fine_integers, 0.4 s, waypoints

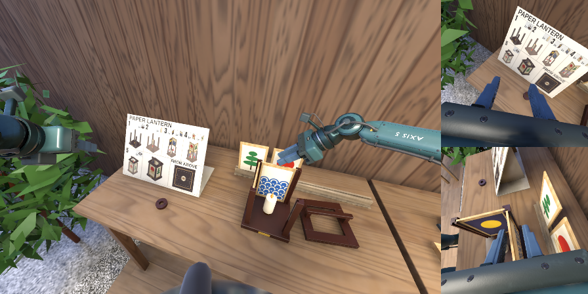R 514 -269 236, 29 63 -72, 90 -44 -1, 30. L 482 312 354, 70 1 -71, 0 -100 0, 52. Base. Camera 115 -10 607, 79 -9 -60, -11 -99 0
51390,-26883,23591,-21997,-13691,-8702,2957,48156,31151,35388,-29010,-32,-11925,5241,0,0,0

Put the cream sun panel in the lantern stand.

55986,-30363,23956,-22139,-13709,-8708,2957,48163,31146,35382,-29011,-31,-11922,5241,-3,-14,-1
